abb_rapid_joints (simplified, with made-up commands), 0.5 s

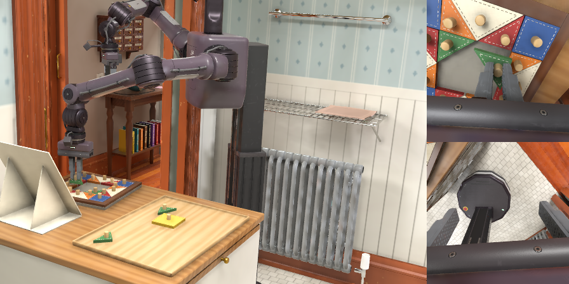R joints -40 142 60 114 -77 38 154, 423 -162 338, -4 4 -100, 10 -99 -4, 110. L joints 89 26 -112 69 -69 7 21, 572 183 68, 0 0 -100, 92 -40 0, 11. Torso joints 783. Base. Camera 631 2052 682, -27 -93 -25, -96 27 5
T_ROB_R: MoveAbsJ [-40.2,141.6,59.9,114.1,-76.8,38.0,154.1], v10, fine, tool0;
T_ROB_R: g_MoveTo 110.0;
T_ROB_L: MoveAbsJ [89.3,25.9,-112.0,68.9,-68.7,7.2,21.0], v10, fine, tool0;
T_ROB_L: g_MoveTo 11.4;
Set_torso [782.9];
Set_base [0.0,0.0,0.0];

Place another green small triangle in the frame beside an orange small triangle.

T_ROB_L: MoveAbsJ [86.8,24.9,-112.6,66.5,-66.5,6.5,20.2], v50, fine, tool0;
T_ROB_L: g_MoveTo 0.2;
Set_base [0.1,0.1,0.0];
